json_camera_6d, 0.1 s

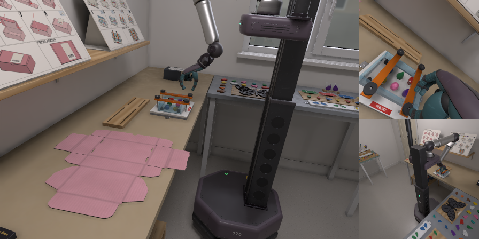R 47 -169 1327, -7 91 42, -96 -18 22, 34, tips 15 22 125, 24 71 125, 7 72 125, -10 40 66, -22 39 59. Base. Camera 1294, 7 -91 -42
{"arm": {"position": [0.047, -0.169, 1.327], "rotation": [-0.276, 0.382, -0.882, -0.958, -0.181, 0.222], "gripper": 0.034, "thumb": [0.015, 0.022, 0.125], "index": [0.024, 0.071, 0.125], "middle": [0.007, 0.072, 0.125], "ring": [-0.010, 0.040, 0.066], "little": [-0.022, 0.039, 0.059]}, "base": [0.000, 0.000, 0.000]}

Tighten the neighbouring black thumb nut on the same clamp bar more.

{"arm": {"position": [0.024, -0.179, 1.329], "rotation": [-0.071, 0.412, -0.909, -0.995, -0.096, 0.034], "gripper": 0.034, "thumb": [0.015, 0.023, 0.125], "index": [0.024, 0.071, 0.125], "middle": [0.007, 0.072, 0.125], "ring": [-0.010, 0.040, 0.066], "little": [-0.021, 0.039, 0.059]}, "base": [0.000, 0.000, 0.000]}
